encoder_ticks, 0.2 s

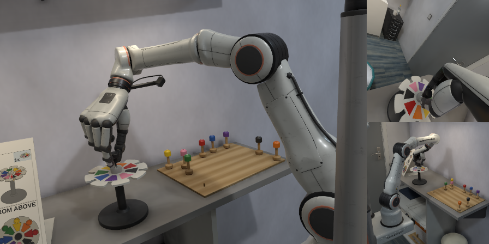R joints -19 20 74 1 114 -147, 515 307 178, 5 9 -99, -59 80 5, 4, tips 23 48 175, 23 83 177, 10 64 89, -14 61 80, -31 59 72. Torso joints 375. Base. Camera -257 548 469, 82 -51 -26, -55 -83 -10
1829,2274,2893,2065,3350,376,4,23,48,175,23,83,177,10,64,89,-14,61,80,-31,59,72,375,0,0,2048

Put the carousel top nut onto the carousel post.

1830,2273,2897,2066,3347,375,0,24,56,173,24,75,175,9,64,89,-14,62,79,-30,59,73,375,0,0,2048
